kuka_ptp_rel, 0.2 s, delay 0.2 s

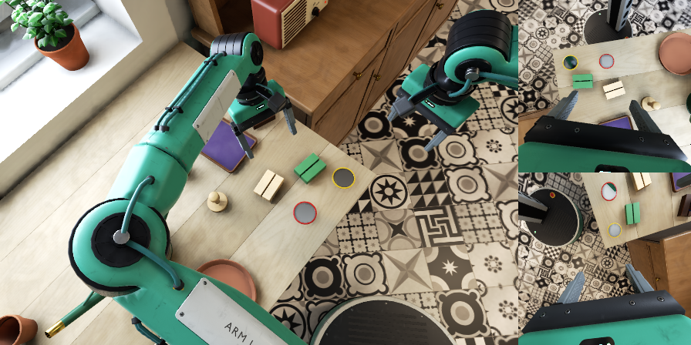R joints 109 -4 -95 72 -67 87 -61, 560 163 246, -3 5 -100, 69 72 1, 78. L joints -54 124 43 83 132 -91 48, 559 437 176, -33 -27 -91, -56 83 -4, 98. Torso joints 620. Camera 234 383 816, 36 11 -93, 9 -99 -8

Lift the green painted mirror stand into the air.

R: PTP_REL {A1 -0.31, A2 -0.86, A3 -1.00, A4 -0.03, A5 -0.24, A6 -2.04, A7 7.80}
L: PTP_REL {A1 -4.69, A2 3.35, A3 0.52, A4 -3.36, A5 4.06, A6 1.88, A7 2.73}
